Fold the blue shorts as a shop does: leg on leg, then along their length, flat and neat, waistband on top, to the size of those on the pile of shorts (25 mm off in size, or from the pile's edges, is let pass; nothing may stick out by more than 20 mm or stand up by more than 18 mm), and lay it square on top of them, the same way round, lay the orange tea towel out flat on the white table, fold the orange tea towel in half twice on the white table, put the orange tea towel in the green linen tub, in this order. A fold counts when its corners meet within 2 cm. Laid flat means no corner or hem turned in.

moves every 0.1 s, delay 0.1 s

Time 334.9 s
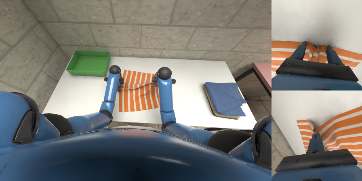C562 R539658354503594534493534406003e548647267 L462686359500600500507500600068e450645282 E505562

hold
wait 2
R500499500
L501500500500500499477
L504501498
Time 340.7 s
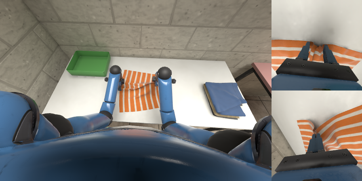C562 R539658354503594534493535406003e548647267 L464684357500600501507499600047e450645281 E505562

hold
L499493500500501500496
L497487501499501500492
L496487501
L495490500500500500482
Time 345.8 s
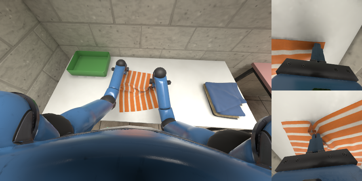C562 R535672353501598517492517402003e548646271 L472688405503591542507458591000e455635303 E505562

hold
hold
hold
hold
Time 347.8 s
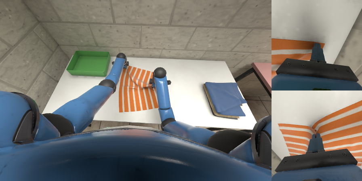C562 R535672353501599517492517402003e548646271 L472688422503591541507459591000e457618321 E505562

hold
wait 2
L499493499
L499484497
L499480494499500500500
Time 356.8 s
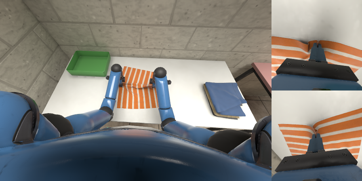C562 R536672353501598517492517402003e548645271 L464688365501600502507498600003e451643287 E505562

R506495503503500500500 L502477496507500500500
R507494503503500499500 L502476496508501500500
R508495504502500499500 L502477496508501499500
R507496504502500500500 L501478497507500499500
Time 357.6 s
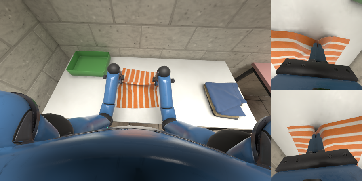C562 R541669357502597523493523403003e549645271 L466670362502597522508478597003e450646278 E505562

hold
R500500500 L500500500
hold
L500499500
R500496500e500497500 L500496500e500497499
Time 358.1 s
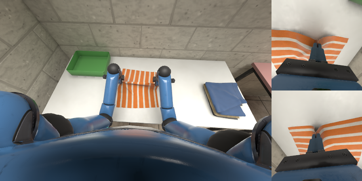C562 R542668357502597524493524403003e549645271 L466669362502597523508477597003e450646278 E505562

R500490500e500491500 L500490500e499491499
R500484500e500484499 L500484500e499484499
R500479499e500480500 L500479499e500480499
R500475499e500479501 L500475499e500479500
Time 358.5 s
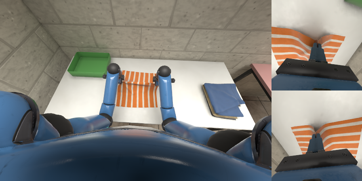C562 R542668357502597524493524403003e549647271 L466669362502597523508477597003e450647278 E505562

R500475500e500479501 L500475500e500479501
R500477500e500479501 L500477500e500479500
R500479500e500480500 L500479500e500480499
R500479500e500480500 L500479500e500480499
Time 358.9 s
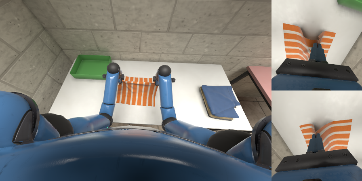C562 R542667357502597524493524403003e549646272 L466667362502597523508477597003e450647279 E505562

R500479500e500480500 L500479500e500480499
R500480500e500480499 L500480500e499480499
R500480500e500480499 L500480500e500480499
R501480500e500480499 L500480500e499480499
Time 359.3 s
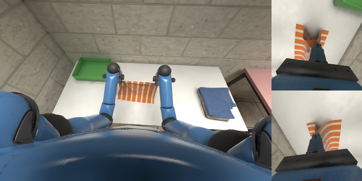C562 R542667357502597524493524403003e549646272 L466667362502597523508477597003e450647279 E505562

R501480500e500480499 L500480500e499480499
R500480499e500480499 L500480500e499480499
R500481499e500480499 L500480500e499480498
R500484500e500480497 L499484500e499481497
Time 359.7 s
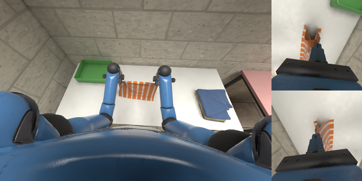C562 R542667357501597524493524403003e549646272 L466667362502597523508477597003e450647279 E505562

R500490500e500486497 L499491499e499487496
L500497499
hold
hold
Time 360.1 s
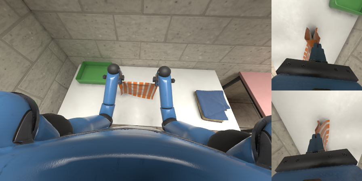C562 R542669357502597524493524403003e549645271 L466669362502597523508477597003e450646278 E505562

hold
hold
hold
R500494503505500499500 L500494503506500499500
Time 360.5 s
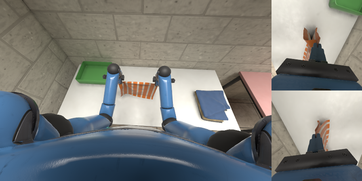C562 R542668357502597524493524403003e549645271 L466669362502597523508477597003e450646278 E505562

R501490507510500499500 L500488507511500499500
R501488507512500499500 L500485509512500499500
R500488506511500499500 L501486508511500499500
R500493504507500499500 L501492504507499500500
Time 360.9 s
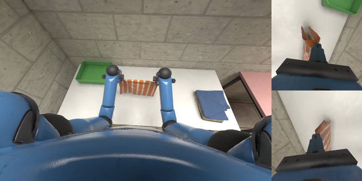C562 R542664360503593537493537407003e549646268 L466664365503593537507463593003e450647275 E505562

hold
L500500501501500500500
hold
R500499500
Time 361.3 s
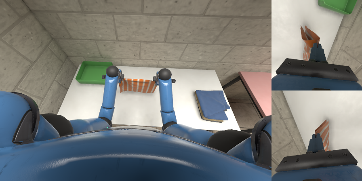C562 R542663360504591541493541409003e549647266 L466663366503591541507459591003e450648273 E505562

hold
hold
hold
hold
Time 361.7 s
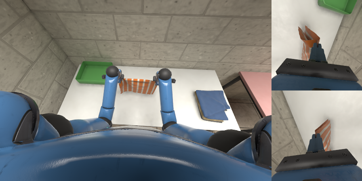C562 R542663360503591541493541409003e549647266 L466663366503591541507459591003e450648273 E505562

hold
hold
hold
hold
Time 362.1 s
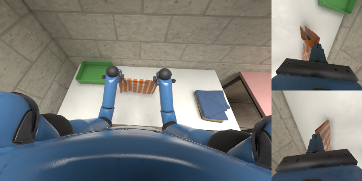C562 R542663360503591541493541409003e549647266 L466663366503591541507459591003e450648273 E505562

hold
hold
hold
hold
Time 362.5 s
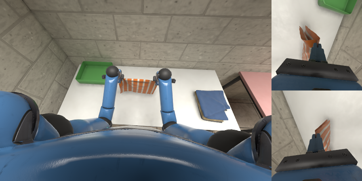C562 R542663360503591541493541409003e549647266 L466663366503591541507459591003e450648273 E505562

hold
hold
hold
hold
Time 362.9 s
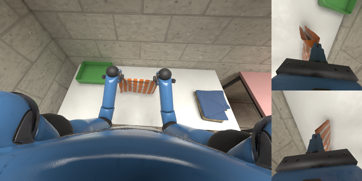C562 R542663360503591541493541409003e549647266 L466663366503591541507459591003e450648273 E505562

hold
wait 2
R500502492 L499501492
R500504484 L498504484
R499507477 L498507478
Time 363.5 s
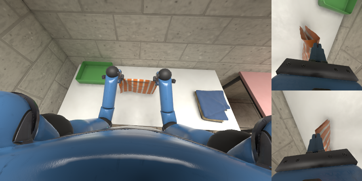C562 R542664359503591541493541409003e549647265 L466663365503591541507459591003e449648271 E505562

R499510474 L497510475499500500500
R499514475 L497514475500500500500
R499518478501500500500 L498518477
R499520480 L498520480501500500500
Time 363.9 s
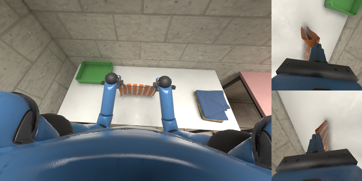C562 R541668349503591541493541409003e551649254 L465668355503591541507459591003e447650261 E505562

R499521480501500500500 L498521481502500500500
R499521480502500500500 L499521480502500500500
R499521480503500500500 L499521480502500500500
R499521480503500500500 L498521480503500500500
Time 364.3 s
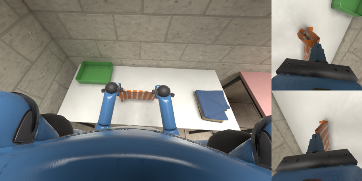C562 R541677340503590543493543410003e553650240 L464678346503590543507457590003e444650247 E505562

R499521481503500500500 L498521480503500500500
R499521481503500500500 L498521481503500500500
R499521482 L499521482
R499522482502500499500 L499521482502500500500
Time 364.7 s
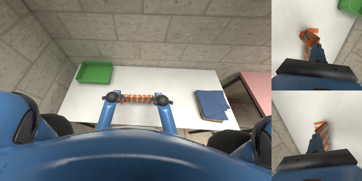C562 R540687332503588547493547412003e556649227 L463687337503588547507453588003e440648234 E505562

R499522481503500499500 L498521481503500500500
R499521480503500500500 L498521481503500499500
R499520481503500500500 L499521481503500499500
R498521481503500500500 L499521480503500500500
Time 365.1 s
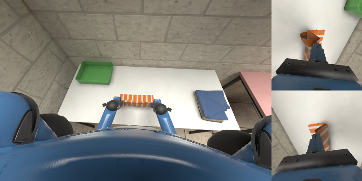C562 R540697323504586550493550414003e560646217 L463697329504587550506450586003e436645224 E505562

R499521481503500500500 L498521480503500500500
R499521481503500500500 L498520481503500500500
R498520480503500500500 L498520481503500500500
R499520480503500500500 L499520481504500500500
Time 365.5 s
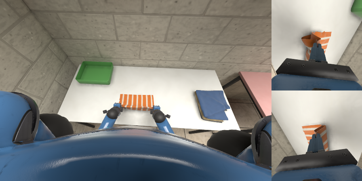C562 R539706315504584554493554416003e566643210 L462706320504584554506446584003e431641216 E505562

R499520481503500500500 L499520481504500500500
R499518482503500500500 L499519482503500499500
R499516484503500499500 L499517484502501499500
R499513487502500499500 L499513487502501500500
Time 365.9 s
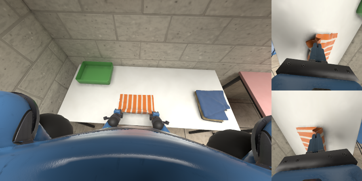C562 R538715306504581558493558419003e573640207 L462715312505581558506442581003e424638213 E505562

R499510491502500500500 L499509490
R500505495 L499505495
hold
hold
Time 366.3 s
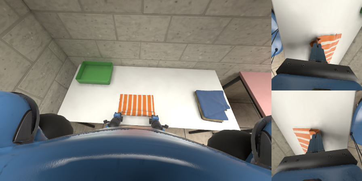C562 R538719302504580560494561421003e578639208 L461719308505580560507440580003e419637212 E505562

hold
B497500500
B487500500
B473500500
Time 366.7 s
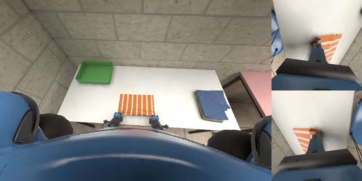C562 R538719301504580560494560420003e578639207 L461719307505580559507440580003e420637212 E505562

B461500499
B451500499
R500498495 B444500500
B440500500
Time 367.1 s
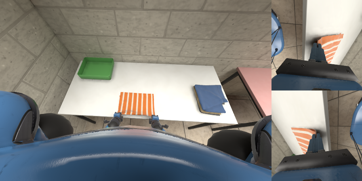C562 R538719302504580560494560420003e578639210 L461719307505580559507440580003e420637215 E505562

B440500499
B445500499
B452500499
B462500500
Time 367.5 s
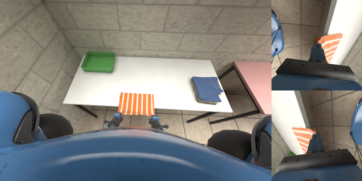C562 R538719303504579561494561421003e578639212 L461719308505580560507440580003e420637216 E505562

B473500500
B487500500
hold
hold
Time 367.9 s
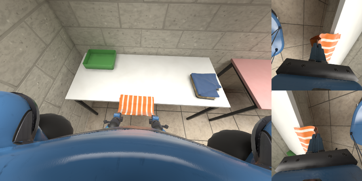C561 R538719303504579561494561421003e578639210 L461719309505580560506440580003e420637215 E505562

B500500500
hold
R500498497500500500500 L499498497500500500500
R500496499497500500500 L499496499497500500500
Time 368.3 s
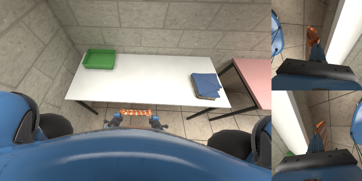C562 R538719302504580560494560420003e578639207 L461719307505580559507441580003e420637212 E505562

R501494503493500500500 L500494503493499501500
R501492506489500500500 L501492506489499501500
R501491508487500501500 L500491507487500501500
R501490507487500501500 L500490507487500501500
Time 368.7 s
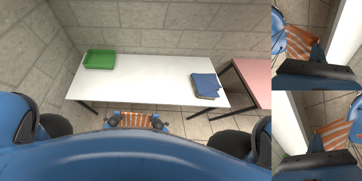C562 R538716304504587550494550414003e573640207 L461716309504587549506451587003e424638213 E505562

R500489505487500501500 L500489506487500501500
R500489504486500501500 L500488504487500501500
R501489505486500500500 L500488504487500501500
R501488506487500500500 L500489506487499501500
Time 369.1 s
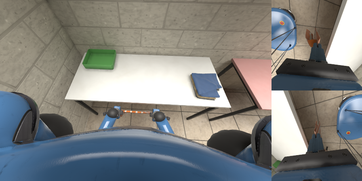C562 R538712306502595531493531405003e564644212 L461712312503595531507469595003e433642218 E505562

R501489506487500501500 L500490506486499501500
R501490506487500501500 L500490505487500501500
R500490505489500500500 L500490504489500502500
R500492503491500500500 L500492503492500501500
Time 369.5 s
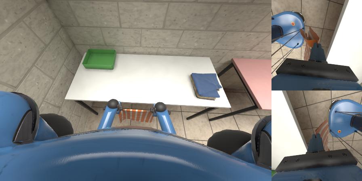C562 R539707308501599512493512401003e558647222 L462707314501599512507488599003e438647228 E505562

R501494501494501500500 L500494502494500501500
R501496500497501500500
R500499500 L500499500499500500500
hold
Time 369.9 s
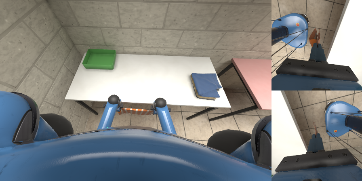C562 R539705309500600505492505400003e556649228 L462705314500600505507495600003e440648235 E505562

hold
hold
hold
hold
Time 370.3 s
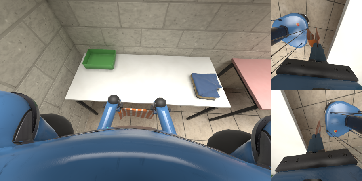C562 R539705309500600505492505400003e556649228 L462705315500600505507495600003e440648235 E505562

hold
hold
hold
hold
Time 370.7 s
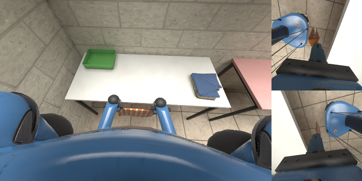C562 R539705309500600505492505400003e556649228 L462705315500600505507495600003e440648235 E505562

hold
hold
hold
hold
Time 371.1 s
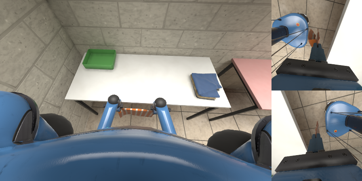C562 R539705309500600505492505400003e556649228 L462705315500600505507495600003e440648235 E505562

hold
hold
hold
hold
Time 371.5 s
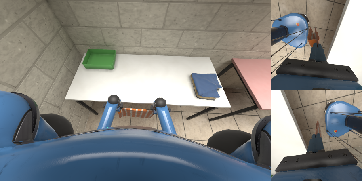C562 R539705309500600505492505400003e556649228 L462705315500600505507495600003e440648235 E505562

hold
hold
hold
hold
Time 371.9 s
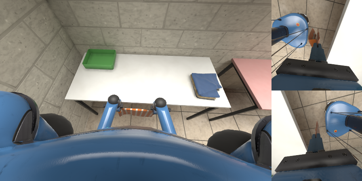C562 R539705309500600505492505400003e556649228 L462705315500600505507495600003e440648235 E505562

hold
hold
hold
hold
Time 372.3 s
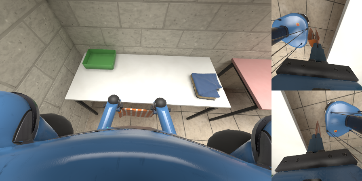C562 R539705309500600505492505400003e556649228 L462705315500600505507495600003e440648235 E505562

hold
hold
hold
hold
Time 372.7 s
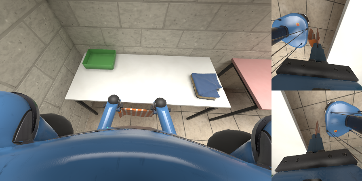C562 R539705309500600505492505400003e556649228 L462705315500600505507495600003e440648235 E505562

hold
hold
hold
hold
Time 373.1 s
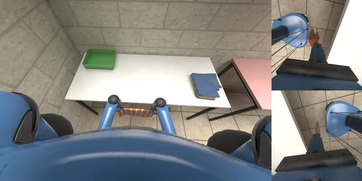C562 R539705309500600505492505400003e556649228 L462705315500600505507495600003e440648235 E505562

hold
hold
hold
hold
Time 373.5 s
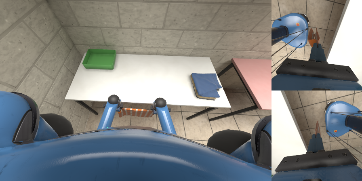C562 R539705309500600505492505400003e556649228 L462705315500600505507495600003e440648235 E505562

hold
hold
hold
hold
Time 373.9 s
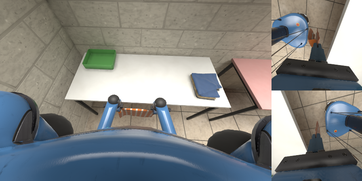C562 R539705309500600505492505400003e556649228 L462705315500600505507495600003e440648235 E505562

hold
hold
hold
hold
R501504506499500500500 L500503506499500500500
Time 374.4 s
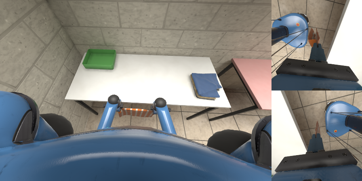C562 R539705309500600505492505400003e556649228 L462705315500600505507495600003e440648235 E505562

R501508513498500500500 L500508513498500500500
R501511519497500500500 L501511520497500501500
R502513523497500500500 L501513523497500501500
R502513525497500500500 L501513525497500500500
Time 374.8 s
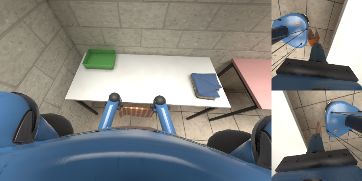C562 R539708314500600502493502400003e554650235 L462708320500600502507498600003e442649242 E505562

R502512525496499500500 L502512525497500500500
R502511525496499500500 L502511525497499500500
R502510525497500500500 L501510525497499500500
R502508525497500500500 L501509525496500501500
